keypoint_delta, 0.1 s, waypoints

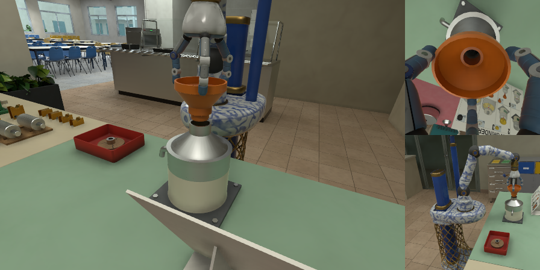R 2 90 473, 0 100 -1, 89 0 -45, 109, tips 0 -65 147, 53 30 147, -54 30 147. Base. Camera 400, 2 42 91, 100 -4 0

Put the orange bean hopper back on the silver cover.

R501505499515500493488499506t500515501i479488499m522487499 B500500500
